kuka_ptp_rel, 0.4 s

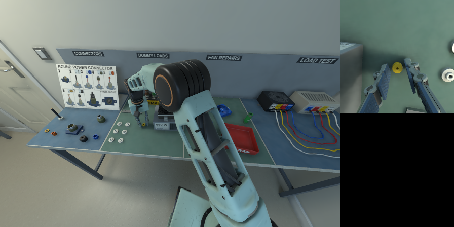R joints -54 45 6 77 -4 59 16, 350 499 27, -1 0 -100, -70 72 0, 32. Torso joints 302. Camera -6 166 589, 64 27 -72, 38 -92 0

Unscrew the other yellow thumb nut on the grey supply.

PTP_REL {A1 -2.80, A2 -4.00, A3 -4.55, A4 -2.98, A5 3.81, A6 6.60, A7 18.91}
